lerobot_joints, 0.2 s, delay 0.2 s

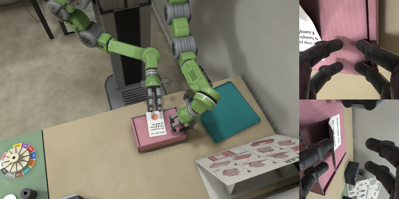R joints -51 -47 74 66 -47 -78 97, 500 -25 909, 93 -21 -30, 30 -2 95, 43, tips 19 -29 147, 18 30 147, -18 30 147, -18 -40 147. L joints -7 23 36 52 144 142 37, 591 54 872, -5 -31 -95, 18 93 -31, 16, tips 18 16 147, 18 -16 147, -18 -16 147, -18 16 147. Torso joints 666. Base. Camera 925 -188 1826, -46 15 -88, 30 95 1
{"right_j1.pos": -50.6, "right_j2.pos": -47.1, "right_j3.pos": 74.0, "right_j4.pos": 66.4, "right_j5.pos": -47.3, "right_j6.pos": -77.7, "right_j7.pos": 97.3, "right_grip.pos": 34, "right_thumb_x.pos": 18.8, "right_thumb_y.pos": -29.2, "right_thumb_z.pos": 147.0, "right_index_x.pos": 18.4, "right_index_y.pos": 30.0, "right_index_z.pos": 146.8, "right_middle_x.pos": -18.4, "right_middle_y.pos": 30.2, "right_middle_z.pos": 146.6, "right_ring_x.pos": -18.4, "right_ring_y.pos": -39.6, "right_ring_z.pos": 146.9, "left_j1.pos": -7.2, "left_j2.pos": 23.0, "left_j3.pos": 35.5, "left_j4.pos": 51.6, "left_j5.pos": 143.8, "left_j6.pos": 142.0, "left_j7.pos": 37.3, "left_grip.pos": 12, "left_thumb_x.pos": 18.4, "left_thumb_y.pos": 15.7, "left_thumb_z.pos": 146.8, "left_index_x.pos": 18.4, "left_index_y.pos": -16.0, "left_index_z.pos": 146.9, "left_middle_x.pos": -18.4, "left_middle_y.pos": -16.2, "left_middle_z.pos": 146.6, "left_ring_x.pos": -18.4, "left_ring_y.pos": 15.8, "left_ring_z.pos": 146.6, "t1.pos": 665.6, "forward.pos": 0.0, "left.pos": 0.0, "turn_left.pos": 0.0}

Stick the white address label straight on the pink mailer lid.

{"right_j1.pos": -50.5, "right_j2.pos": -46.4, "right_j3.pos": 73.9, "right_j4.pos": 65.9, "right_j5.pos": -46.4, "right_j6.pos": -78.5, "right_j7.pos": 98.2, "right_grip.pos": 21, "right_thumb_x.pos": 18.8, "right_thumb_y.pos": -19.4, "right_thumb_z.pos": 146.9, "right_index_x.pos": 18.4, "right_index_y.pos": 22.1, "right_index_z.pos": 146.8, "right_middle_x.pos": -18.4, "right_middle_y.pos": 22.3, "right_middle_z.pos": 146.6, "right_ring_x.pos": -18.4, "right_ring_y.pos": -39.5, "right_ring_z.pos": 147.0, "left_j1.pos": -7.3, "left_j2.pos": 23.1, "left_j3.pos": 35.2, "left_j4.pos": 51.6, "left_j5.pos": 144.0, "left_j6.pos": 141.7, "left_j7.pos": 37.4, "left_grip.pos": 14, "left_thumb_x.pos": 18.4, "left_thumb_y.pos": 17.7, "left_thumb_z.pos": 146.8, "left_index_x.pos": 18.4, "left_index_y.pos": -15.3, "left_index_z.pos": 147.5, "left_middle_x.pos": -18.4, "left_middle_y.pos": -16.4, "left_middle_z.pos": 146.5, "left_ring_x.pos": -18.4, "left_ring_y.pos": 18.5, "left_ring_z.pos": 147.5, "t1.pos": 665.5, "forward.pos": 0.0, "left.pos": -0.1, "turn_left.pos": 0.0}
